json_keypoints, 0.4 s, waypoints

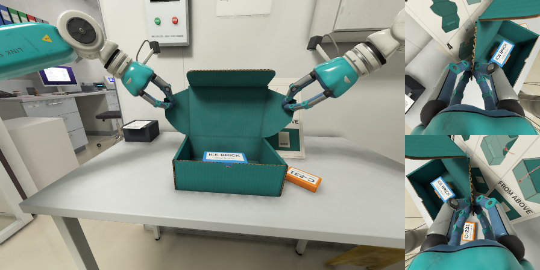R 567 -180 996, 45 62 -65, 26 -78 -56, 4, tips 0 -8 123, 8 0 123, 0 9 123, -7 0 123. L 570 143 995, 43 -63 -65, -33 -77 54, 3, tips 0 8 123, 8 0 122, 0 -8 124, -8 0 122. Base. Head 6 21. Camera 170 9 1050, 93 9 -35, 10 -100 0
{"right": {"points": [513.5, -254.2, 1074.2, 564.0, -170.9, 1003.0, 570.2, -189.5, 989.6], "thumb": [0.0, -7.8, 123.1], "index": [7.9, 0.0, 122.8], "middle": [0.0, 9.4, 122.8], "ring": [-6.9, 0.0, 122.6]}, "left": {"points": [519.0, 218.8, 1072.8, 566.3, 133.8, 1001.6, 573.8, 151.7, 989.0], "thumb": [0.0, 8.2, 123.0], "index": [7.7, 0.0, 122.5], "middle": [0.0, -8.4, 123.9], "ring": [-7.6, 0.0, 122.1]}, "base": [0.0, 0.0, 0.000], "head": [0.097, 0.358]}

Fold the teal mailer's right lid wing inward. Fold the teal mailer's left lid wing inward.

{"right": {"points": [492.8, -229.5, 1072.8, 553.8, -152.7, 1003.0, 554.2, -167.6, 989.7], "thumb": [0.0, 4.0, 116.4], "index": [-8.8, 0.0, 112.9], "middle": [0.0, -7.4, 113.0], "ring": [7.8, 0.0, 113.2]}, "left": {"points": [495.0, 195.3, 1070.7, 553.4, 115.7, 1001.8, 555.0, 130.7, 988.7], "thumb": [0.0, -2.7, 116.9], "index": [-7.9, 0.0, 112.9], "middle": [0.0, 11.7, 111.4], "ring": [5.2, 0.0, 113.9]}, "base": [-0.2, 0.0, 0.000], "head": [0.107, 0.361]}
